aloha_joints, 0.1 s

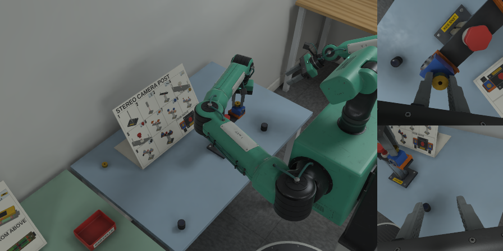R joints 31 106 -55 122 -53 20 -47, 472 -445 258, 59 46 -67, 61 -79 0, 54. L joints 86 -12 -95 62 -92 85 -162, 574 -208 208, 0 0 -100, 83 55 0, 24. Torso joints 719. Base. Camera -154 943 1444, 46 -53 -71, -75 -66 0
[1.504, -0.217, -1.651, 1.086, -1.600, 1.484, -2.822, 0.22, 0.537, 1.851, -0.959, 2.138, -0.926, 0.354, -0.818, 0.49, 0.719, 0.000, 0.000, 0.000]

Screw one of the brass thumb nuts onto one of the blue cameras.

[1.503, -0.219, -1.652, 1.083, -1.600, 1.484, -2.824, 0.33, 0.538, 1.851, -0.959, 2.138, -0.925, 0.354, -0.819, 0.49, 0.719, 0.000, 0.000, 0.000]
